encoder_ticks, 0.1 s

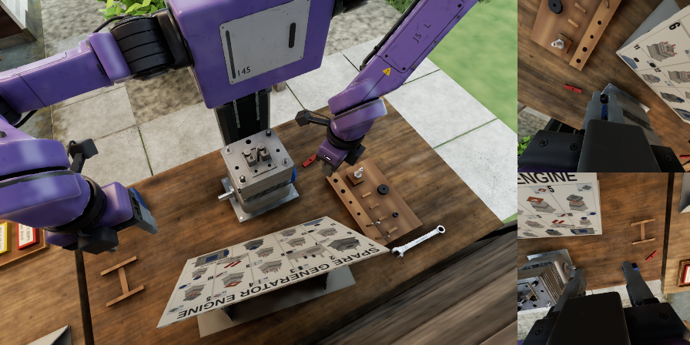R joints 132 87 68 119 -27 -136 85, 390 -383 1125, 0 0 -100, -1 -100 0, 60. L joints 134 16 50 117 -40 -63 116, 387 39 1005, 1 0 -100, 40 -92 0, 12. Torso joints 796. Base. Camera 582 -217 1539, -43 16 -89, 42 90 -4
3552,3039,2825,3405,1742,500,3018,60,3574,2229,2619,3383,1598,1329,3363,12,796,0,0,2048

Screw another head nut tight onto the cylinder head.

3552,3040,2825,3406,1741,501,3017,60,3673,2120,2658,3371,1749,1351,3643,8,797,0,0,2048
